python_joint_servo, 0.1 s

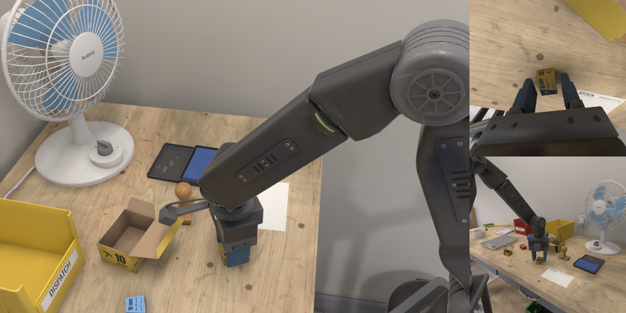R joints -34 20 121 0 39 -39, 325 161 29, 0 0 -100, 96 -29 0, 44. Camera -88 435 664, 62 -42 -66, -57 -82 -1
arm.servo_j([-0.594, 0.345, 2.109, 0.000, 0.687, -0.686])
arm.gripper.move(0.044)

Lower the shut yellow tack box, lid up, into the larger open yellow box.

arm.servo_j([-0.594, 0.362, 2.113, 0.000, 0.667, -0.695])
arm.gripper.move(0.041)
